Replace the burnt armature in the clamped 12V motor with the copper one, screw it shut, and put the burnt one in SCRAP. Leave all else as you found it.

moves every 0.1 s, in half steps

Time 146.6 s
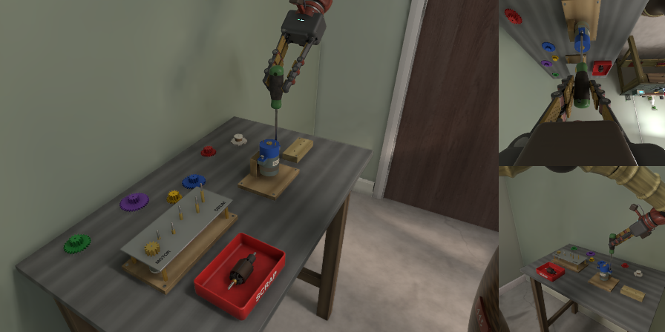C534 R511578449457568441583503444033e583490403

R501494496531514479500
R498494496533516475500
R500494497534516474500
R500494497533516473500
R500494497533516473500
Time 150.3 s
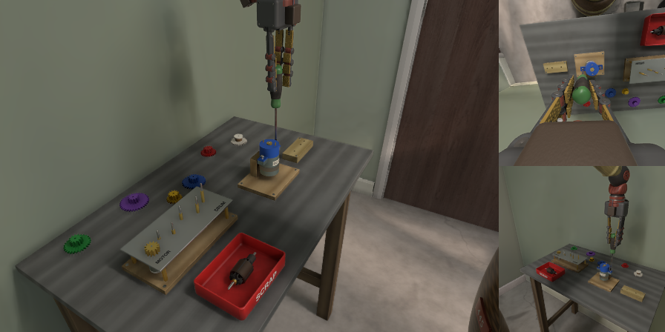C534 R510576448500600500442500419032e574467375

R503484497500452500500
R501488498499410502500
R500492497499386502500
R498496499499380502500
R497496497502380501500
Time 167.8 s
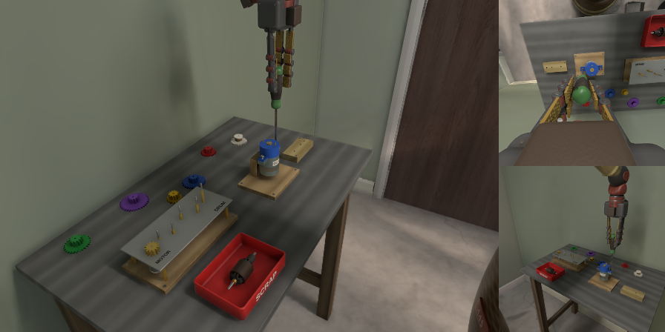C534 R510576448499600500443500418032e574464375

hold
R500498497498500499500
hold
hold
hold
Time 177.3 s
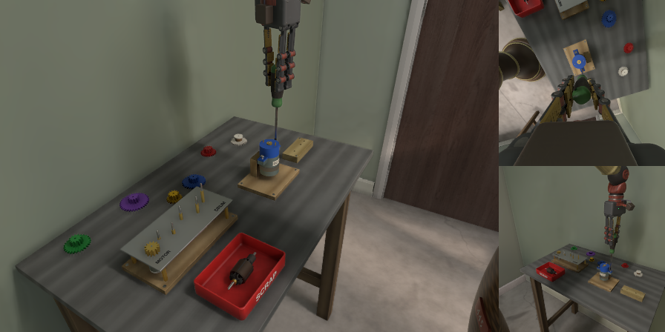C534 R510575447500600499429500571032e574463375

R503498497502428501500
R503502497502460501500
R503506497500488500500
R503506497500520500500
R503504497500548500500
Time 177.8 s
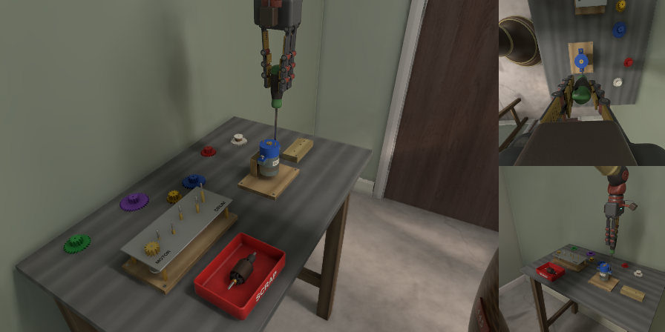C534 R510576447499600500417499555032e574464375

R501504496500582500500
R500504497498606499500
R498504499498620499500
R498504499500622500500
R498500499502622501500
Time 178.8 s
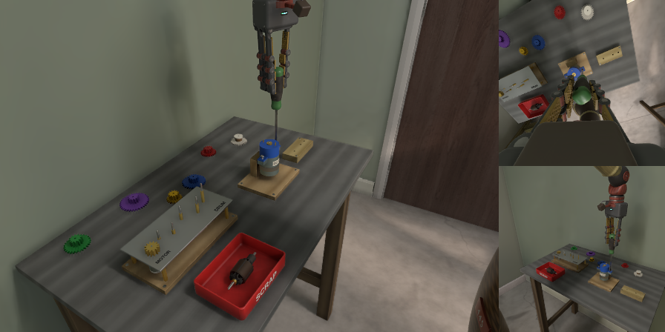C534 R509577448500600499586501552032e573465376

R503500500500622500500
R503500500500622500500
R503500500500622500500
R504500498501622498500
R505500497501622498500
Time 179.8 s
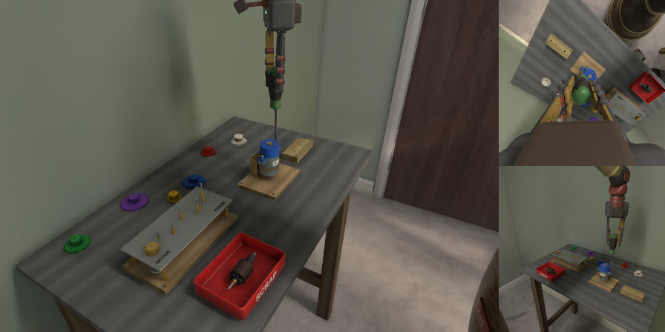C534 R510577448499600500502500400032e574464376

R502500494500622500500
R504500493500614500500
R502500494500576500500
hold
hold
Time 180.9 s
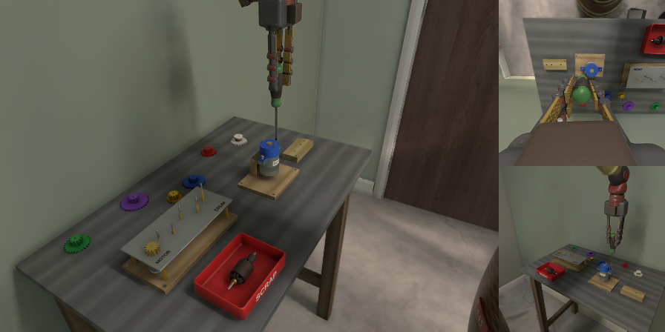C534 R510575448500600500458500409032e574463375

R500494497500396500500
R498496499500392500500
R498496499500392500500
R500494500499392502500
R501496498499392502500
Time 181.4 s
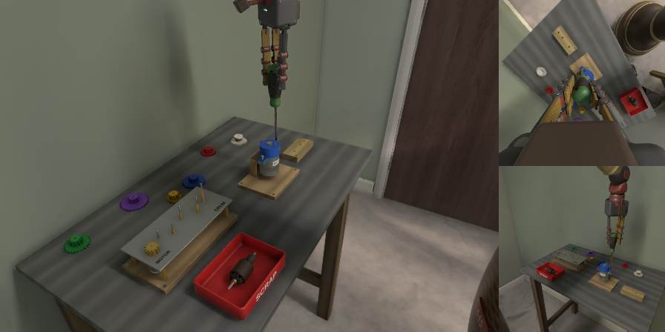C534 R510575448500600499548500412032e574464376

R501496498502392501500
R500496497502392501500
R498494496502392501500
R499496494500392500500
R501496496500392500500
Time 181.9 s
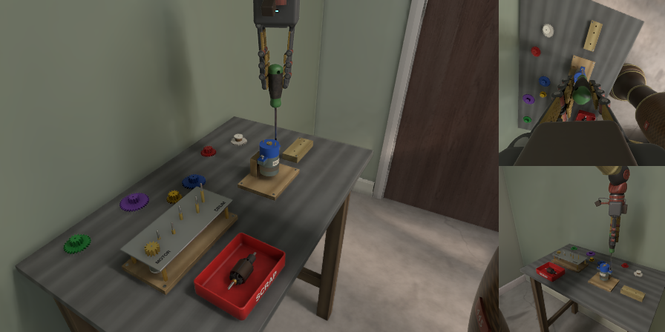C534 R509575448500600500599500487032e574464375

R501496496500392500500
R500496497500392500500
R501496496500390500500
R501496496502394501500
R501496496502410501500
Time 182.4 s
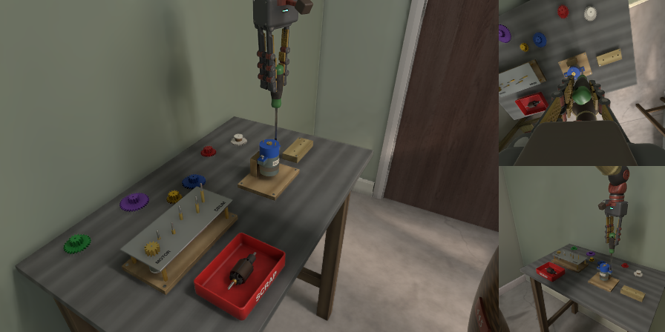C534 R509576448500600500576500565032e573464375

R501498496500432500500
R503504497500460500500
R503508497500488500500
R503504497500520500500
R501500498500548500500
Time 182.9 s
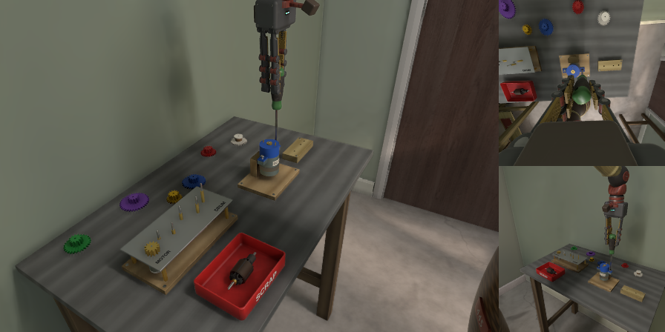C534 R509577448500600500559501581032e573464376

R501500498500574500500
R501500498500592500500
R503498500500602500500
R503498500500604500500
R504498498500602500500
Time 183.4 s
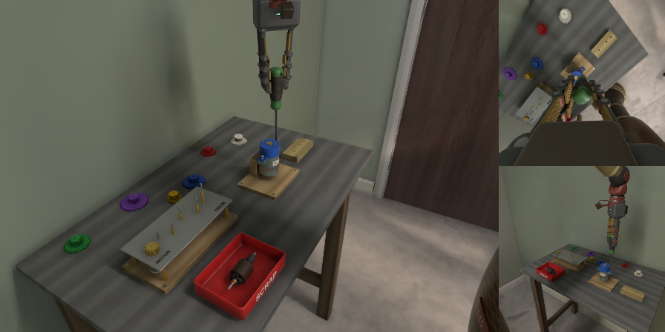C534 R509577448500600499599500513032e573465376

R504500498500602500500
R504498498500602500500
R503498497500596500500
R503498497501564498500
hold
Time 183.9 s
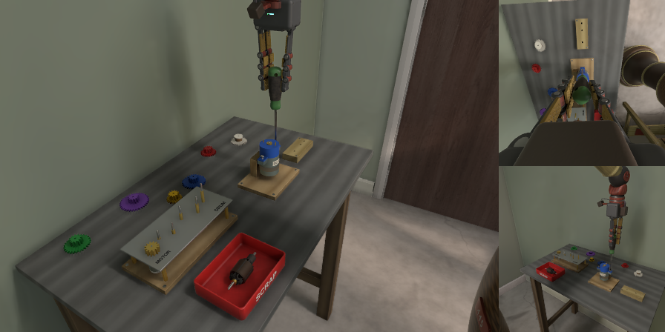C534 R509577448500600500583500444032e573465376

R503498497500504500500
hold
hold
R504498495500544500500
R504500495500590500500
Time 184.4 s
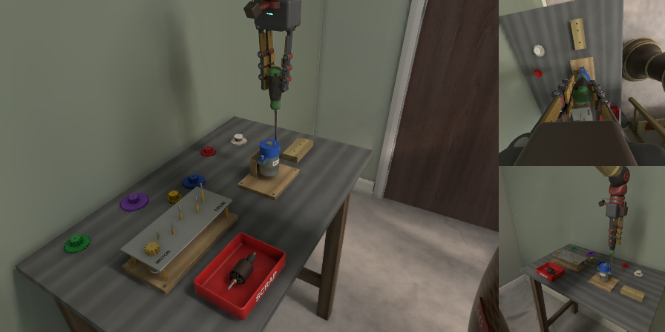C534 R510577448499600500571500429032e573464376

R504500495500616500500
R504498495500616500500
R504500495500616500500
R504500495498610499500
R502500494500574500500
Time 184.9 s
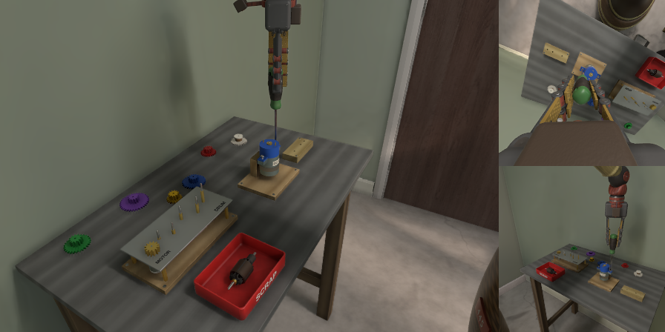C534 R510577448499600500482500402032e574464376

hold
hold
hold
R503492497
R503486497497490500500
R501484498500456500500
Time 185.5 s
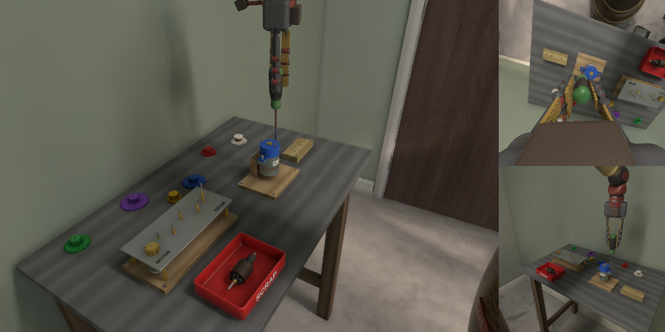C534 R510576448499600500478500403032e574463375

R501488498500418500500
R500492500500396500500
R500496500500392500500
R500496500500392500500
R500496497500392500500
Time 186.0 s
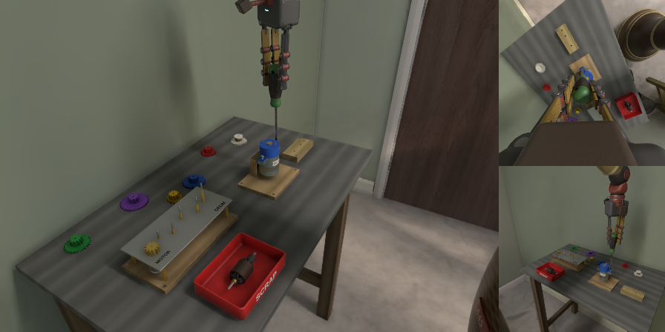C534 R510575448500600500548500412032e574464376

R500494497502392501500
R500496497500392503500
R500496497500392500500
R500496497500392500500
R498496496500390500500
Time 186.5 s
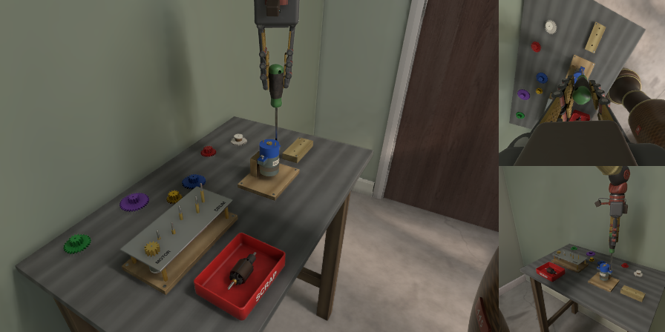C534 R509575448500600500600500497032e573464376

R498496496500390500500
R499494494502392501500
R501494496502392501500
R502496494500392500500
R501498496500394500500
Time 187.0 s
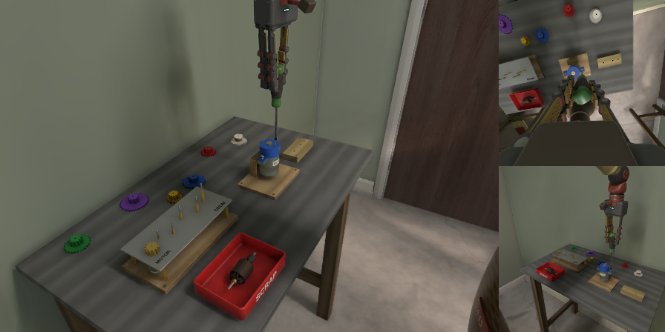C534 R509575448499600500568500573032e573464375

R501498496500410500500
R501498496500432500500
R501502496500460500500
R503506497502488501500
R501506498502520501500
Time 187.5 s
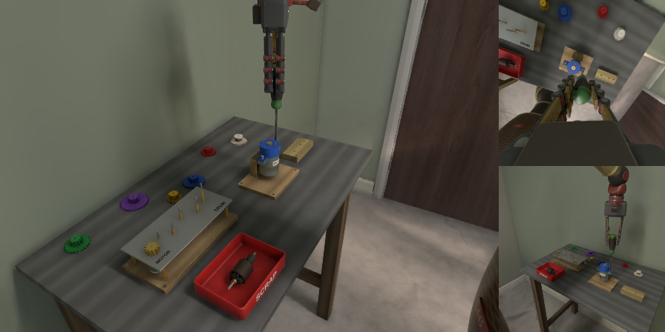C534 R509577447500600500515500599032e573464376

R501500498502548501500
R500498500500576500500
R502500501502596501500
R503500500502604501500
R503498500502606501500
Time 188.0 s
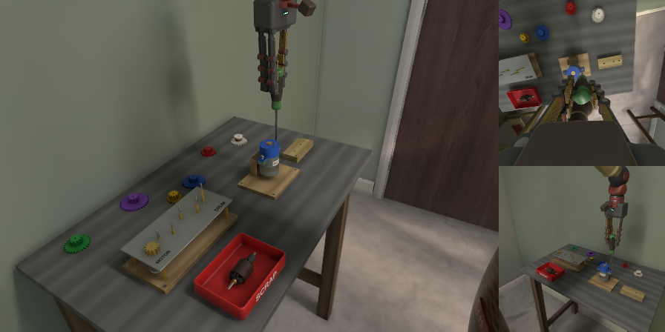C534 R509577448500600499572501569032e573465376

R503498500500606500500
R503498500500600500500
R504498498502566501500
hold
hold
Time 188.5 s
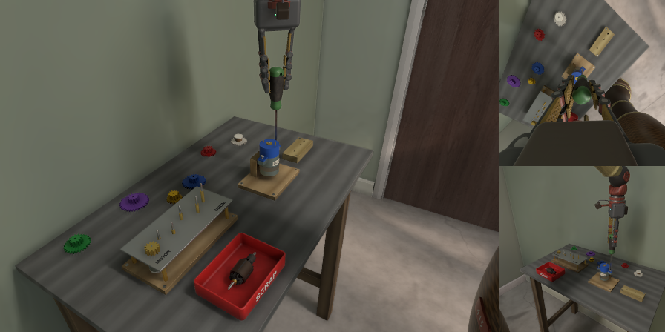C534 R509577448499600500599501510032e573464376

hold
R501498498500500500500
hold
hold
R503498497500522500500
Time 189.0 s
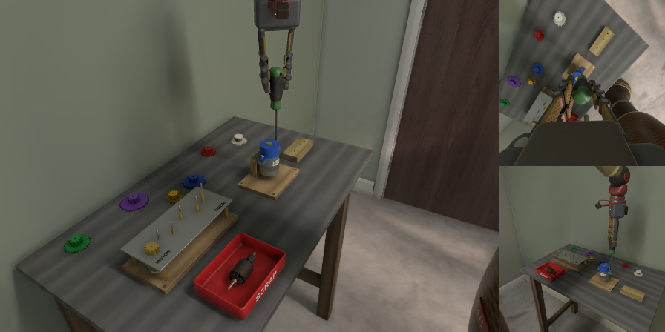C534 R509577448499600499599501510032e573465376

R501498498500546500500
R501498498500560500500
R503498497500560500500
R503498497502560501500
R503500497502560501500
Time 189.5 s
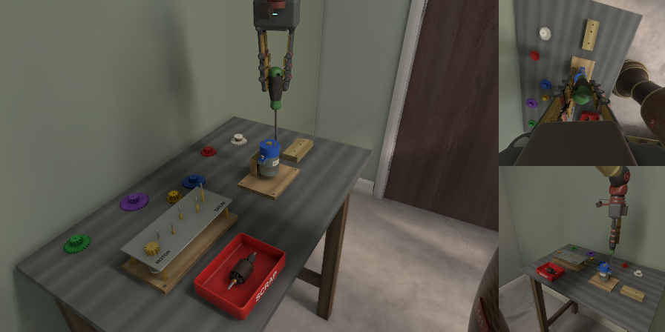C534 R510577448499600500594500465032e573465376

R503500497500560500500
R503500497500560500500
R503498497500560500500
R504498495500560500500
R504500495500556500500
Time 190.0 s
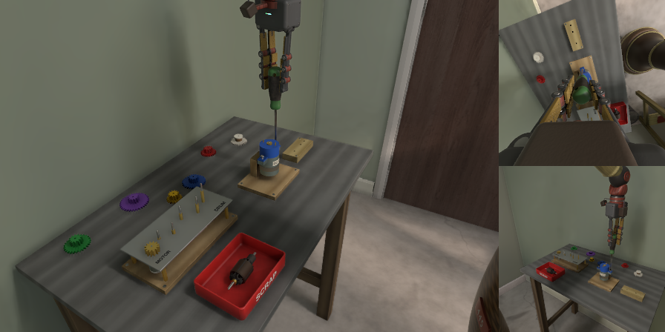C534 R510577448500600500564500423032e573464376

R504500495500550500500
R503500497500530500500
R503500497500512500500
hold
hold
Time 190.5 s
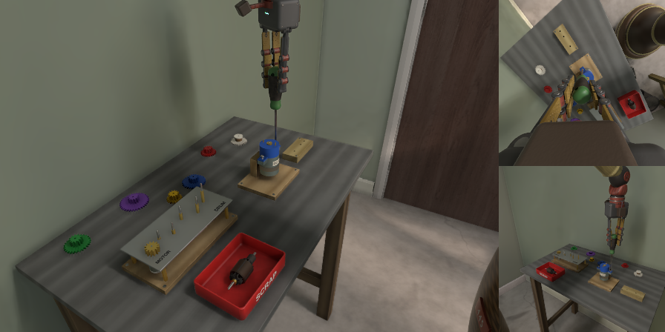C534 R510577448499600500544500410032e573464376

R502500494500540500500
R504500493500578500500
R504500493500600500500
R504500493500602500500
R501500493500604500500
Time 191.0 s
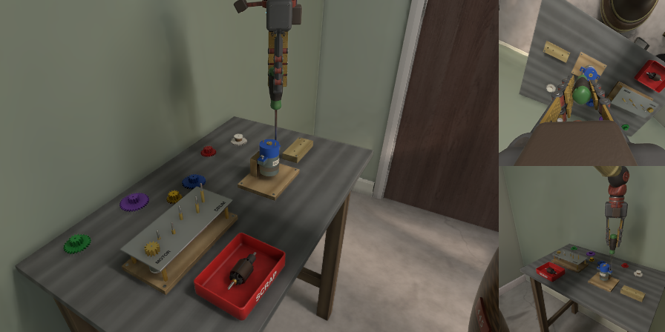C534 R510577448499600500494500400032e574464375

R501500493498598499500
R501500496497564500500
R501500496499526502500
hold
hold
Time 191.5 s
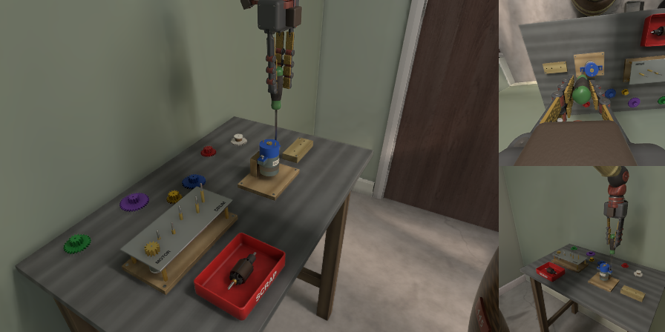C534 R510577448500600500442500419032e574464375

hold
R501492496
R501486496499492502500
R503484497499458502500
R503488500499422502500
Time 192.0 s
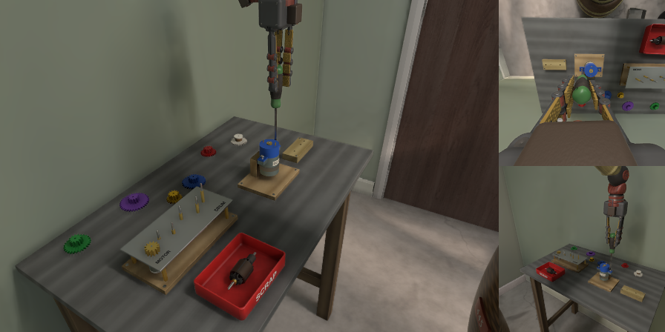C534 R510576447499600500451500413032e574463375

R503494500500400500500
R502496501500396500500
R500496500500396500500
R500496500502396501500
R498496499502396501500
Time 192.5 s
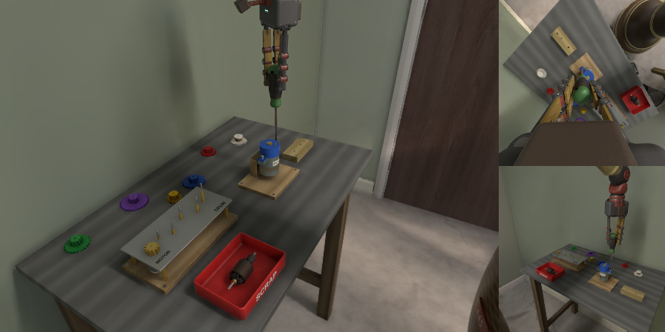C534 R510576448499600500544500410032e574464376

R500494497502400501500
R500496497500414500500
R501500498500432500500
R501504498500460500500
R501506498500488500500
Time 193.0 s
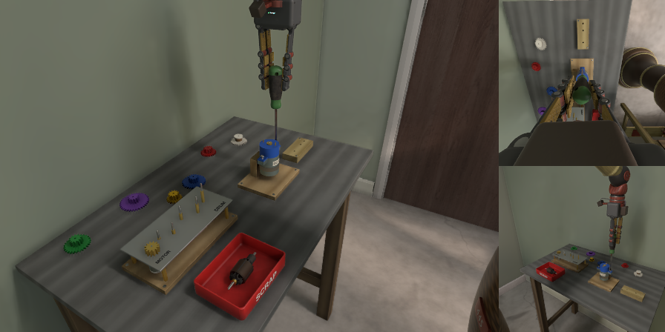C534 R510576448499600500586500449032e574464376

R503504497500522500500
R504500495500542500500
R503498497500538500500
R503498497500520500500
R503498497500508500500
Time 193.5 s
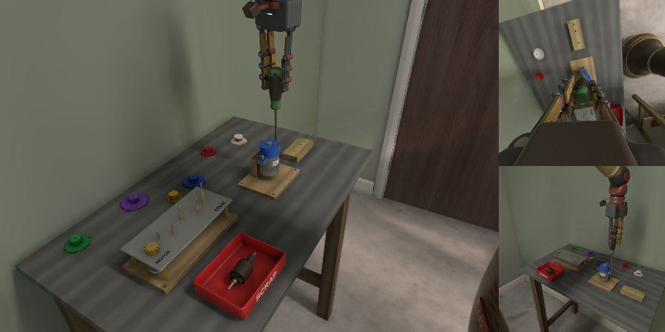C534 R510577448499600500573500432032e573464376

hold
hold
hold
R501498496498546499500
R501500496498590499500
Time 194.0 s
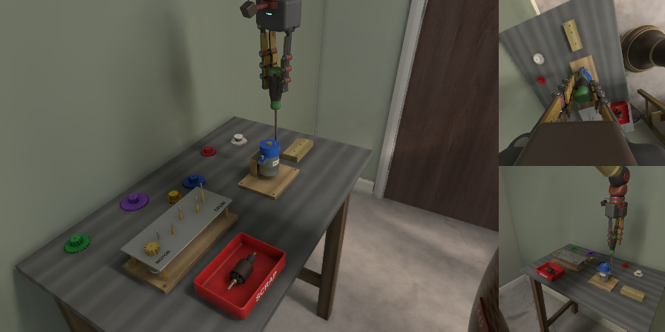C534 R510577448499600500557500418032e574464376

R502500494498616499500
R504500493500618500500
R504500493500620500500
R502500494500612500500
R501500496497576500500
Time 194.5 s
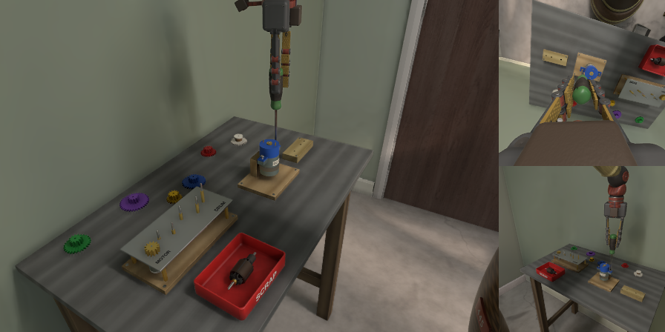C534 R510577448500600501467500406032e574464375

hold
hold
hold
R502496494500498500500
R502492494500492500500
R501490496499484502500
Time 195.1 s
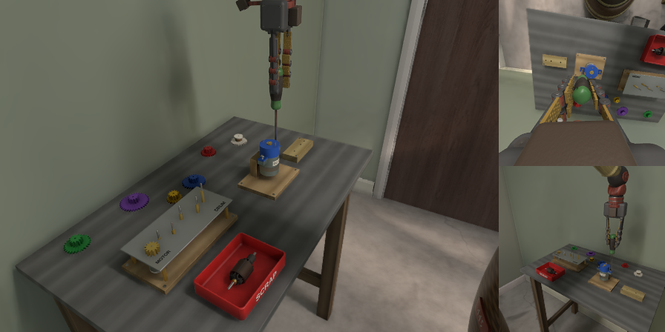C534 R510577448500600501462500407032e574463375

R503486497497474500500
R501482498499452502500
R500478500500430500500
R500472500502410501500
R500470500500398500500
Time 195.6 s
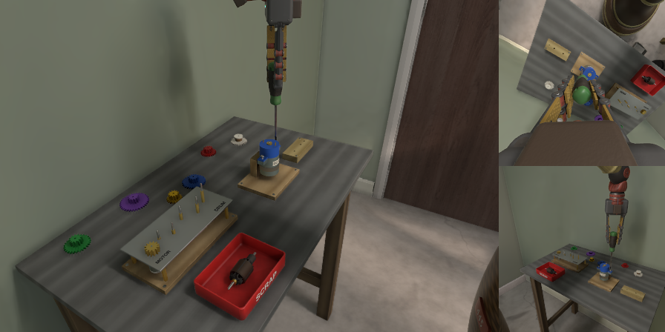C534 R510573448500600500510500400032e574463375

R498470499500394500500
R497472497500392500500
R495476493502392501500
R493480489502392501500
R490486481500392500500
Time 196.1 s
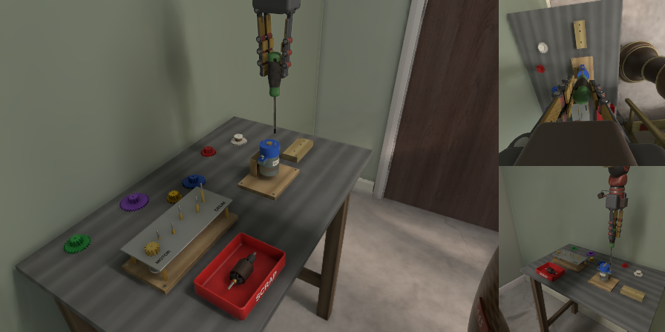C534 R509568447499600500586501448032e575461373

R488492477500390500500
R485494475500390500500
R485494475500392500500
R486496473500392500500
R487496471499392502500
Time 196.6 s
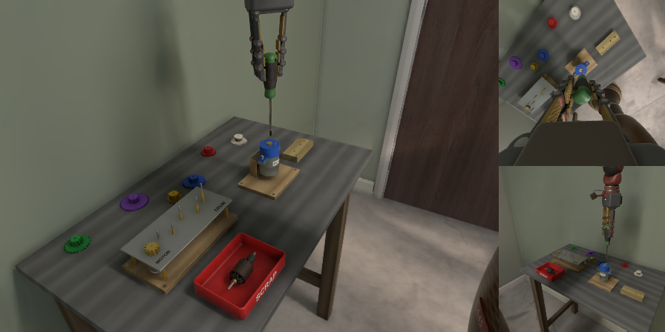C534 R505567442500600500592500539032e573460371

R487496471499392502500
R489494473502392501500
R489496473502390501500
R489496473500392500500
R490498474500392500500
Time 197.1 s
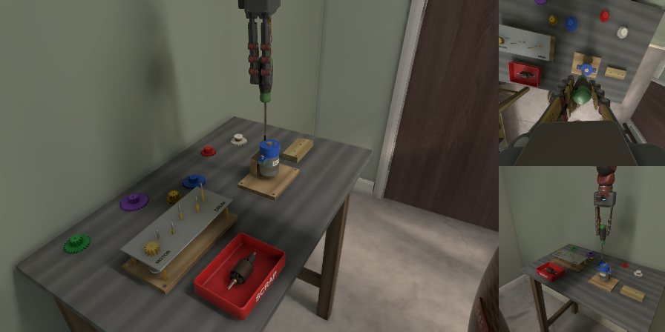C534 R502567435500600500522500598032e572459368

R491502477500394500500
R494508482500398500500
R496514486500404500500
R499520492500416503500
R501520496500428503500
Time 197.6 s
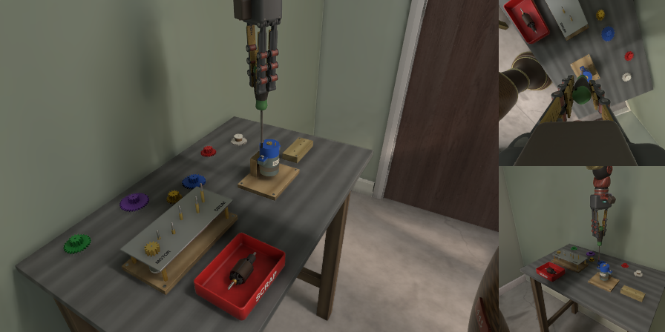C534 R500571432500600500441500581032e571460367

R504516498502450501500
R504508498500468500500
R503502497500484500500
hold
hold
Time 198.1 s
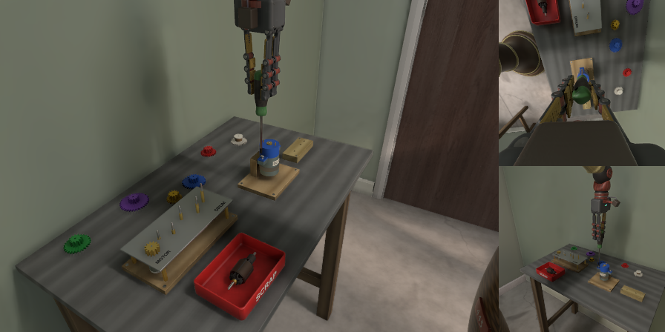C534 R500574432499600499422500562032e571460367

hold
R503502497
R504508498501500498500
R504512498
R503508497500504500500
R501504496502524501500
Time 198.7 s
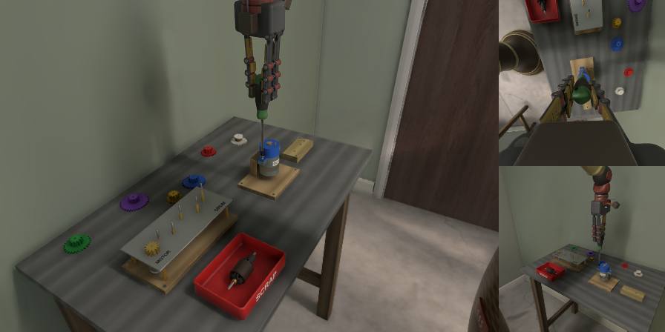C534 R500576432500600500422500563032e570461368

R500502497502546501500
R500502497500558500500
R498502499500560500500
R500502500500560500500
R501502498502562501500
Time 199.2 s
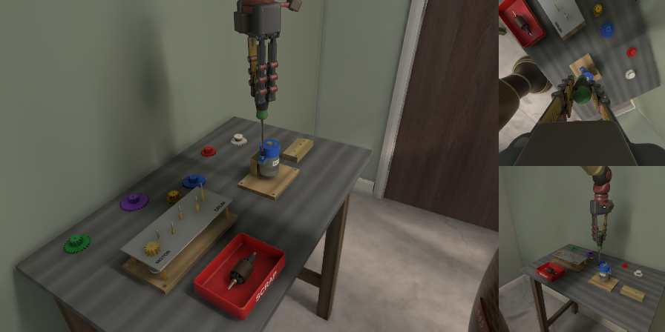C534 R500576432501600500457500590032e569462368

R501502498502562501500
R501500498502562501500
R500500500500560500500
R500500500502560501500
R501500498502560501500
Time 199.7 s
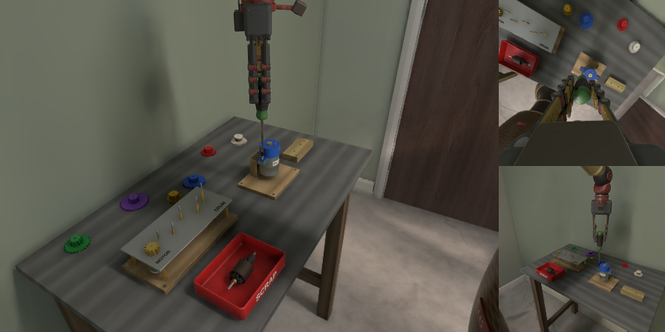C534 R499576433500600500509500600032e569462368

R501500498502562501500
R503500500502562501500
R503500500502562501500
R503500500502560501500
R503500500502564501500
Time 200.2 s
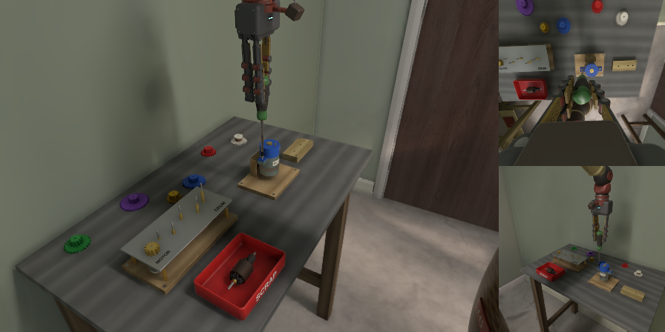C534 R500576433500600500558500582032e570462369

R503500500502582501500
R503500500501602498500
R503500500501612498500
R504500501503614500500
R506500499502614501500
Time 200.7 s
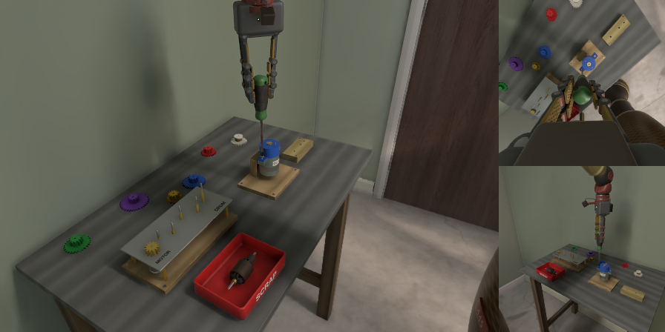C534 R500576434500600499599500512032e569462369

R507500498502616501500
R507500498503616500500
R505500497501616498500
R505500497501614498500
R505500497500614500500
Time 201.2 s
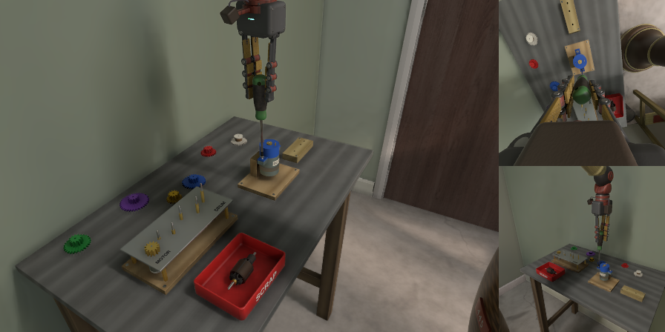C534 R501576434500600500564500423032e570462369

R507500495500614500500
R505500494500616500500
R504500493501616498500
R502500494501608498500
R504500495500572500500
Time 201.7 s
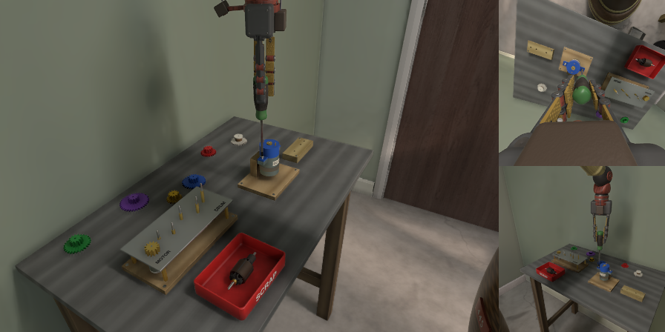C534 R501576433500600500473500404032e571461368

R503500497
R503500497500506500500
Re492518504
hold
hold
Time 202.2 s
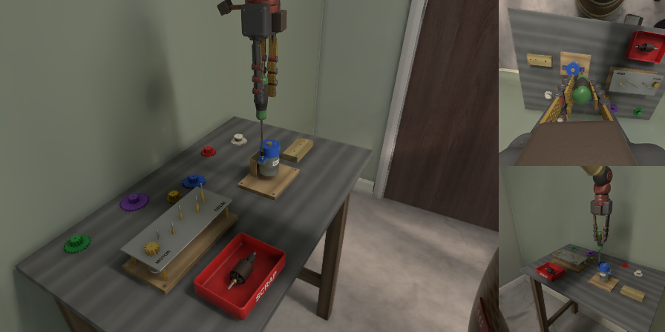C534 R501576433500600500460500408032e571462368

hold
R503492497
R503486497500490500500
R503484500500452500500
R503488500500410500500
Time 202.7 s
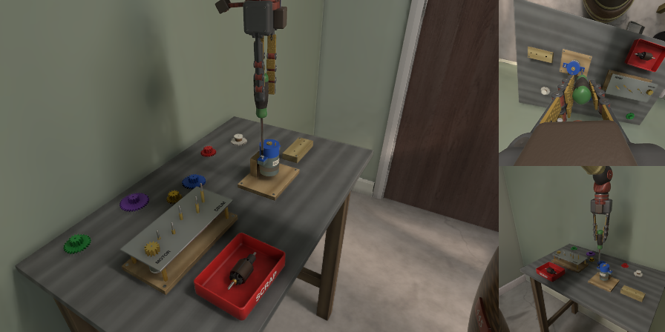C534 R501575433500600500471500404032e571461367

R502494501500386500500
R500498500500380500500
R500496500500380500500
R500496500500380500500
R498494499500380500500
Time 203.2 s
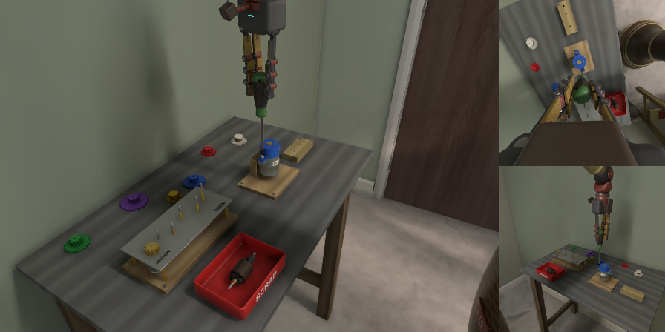C534 R501575434500600500574500433032e571461368

R498496499500380500500
R497496497500380500500
R498496496500380500500
R498496496500380500500
R498494496500380500500
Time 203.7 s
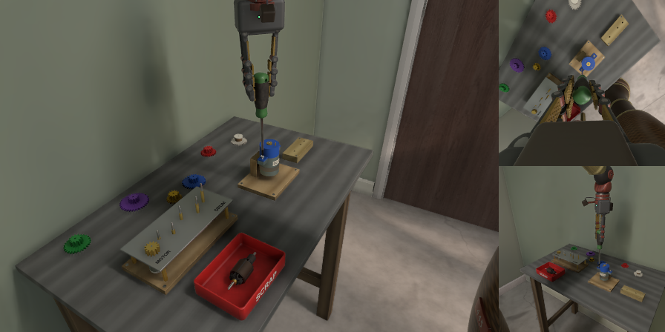C534 R500575434500600500595500530032e570462368

R498496496500380500500
R499496494500380500500
R499496494500380500500
R501494493500380500500
R502496494500380500500
